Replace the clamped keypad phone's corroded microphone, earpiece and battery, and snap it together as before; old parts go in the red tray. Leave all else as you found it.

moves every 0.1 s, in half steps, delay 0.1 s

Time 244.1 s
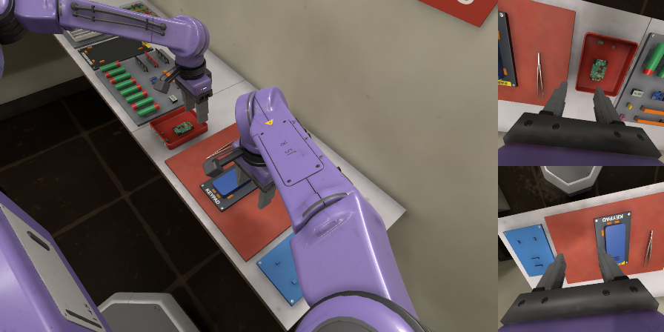C553 R510632328500600501438499578060e521556247 L474641395500600500438500578050e393568381

R513492463
hold
hold
hold
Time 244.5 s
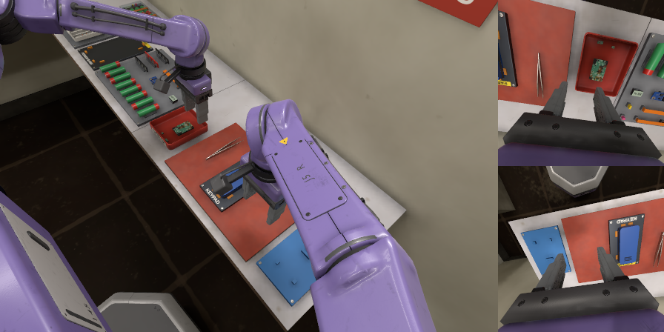C553 R513631320500600501438499578060e522556239 L473641395500600500438500578050e393568381

hold
hold
hold
hold
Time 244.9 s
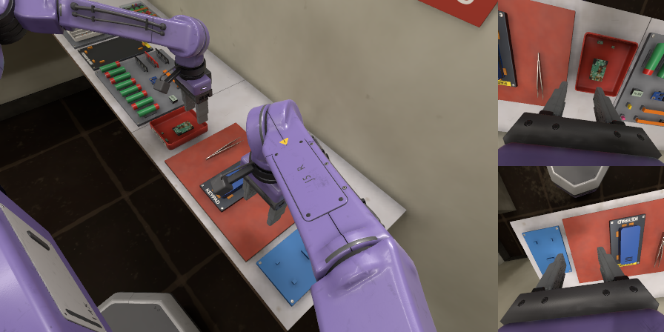C553 R513631320500600500438500578060e522556239 L473641395500600500438500578050e393568381

hold
hold
hold
hold
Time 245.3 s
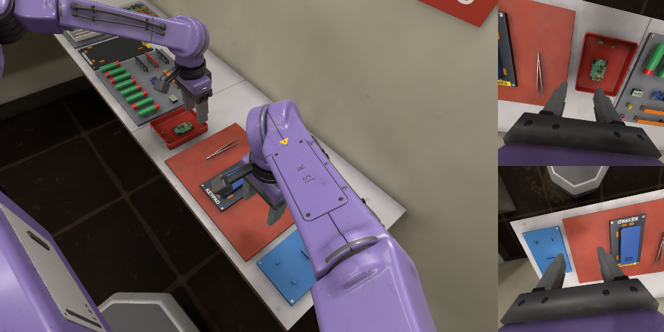C553 R513631320500600500438500578060e522556239 L473641395500600500438500578050e393568381

done
